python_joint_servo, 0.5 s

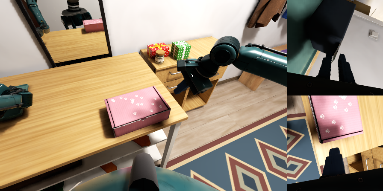R joints 79 50 -78 108 84 -69 122, 488 -131 962, 24 38 -89, 86 35 38, 0. L joints 75 49 -122 49 13 -64 47, 564 689 881, 35 93 -14, -9 18 98, 15. Torso joints 383. Base. Head 0 45. Camera 111 0 1313, 71 0 -71, 0 -100 0
right.servo_j([1.375, 0.865, -1.358, 1.890, 1.474, -1.205, 2.134])
right.gripper.move(0.000)
left.servo_j([1.306, 0.861, -2.127, 0.852, 0.231, -1.117, 0.828])
left.gripper.move(0.015)
torso.move(0.383)
base.move(0.000, 0.000, 0.000)
head.move(-0.001, 0.785)

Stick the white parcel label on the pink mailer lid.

right.servo_j([1.376, 0.862, -1.358, 1.888, 1.474, -1.206, 2.134])
left.servo_j([1.303, 0.858, -2.126, 0.844, 0.233, -1.113, 0.828])
left.gripper.move(0.000)
head.move(-0.002, 0.785)
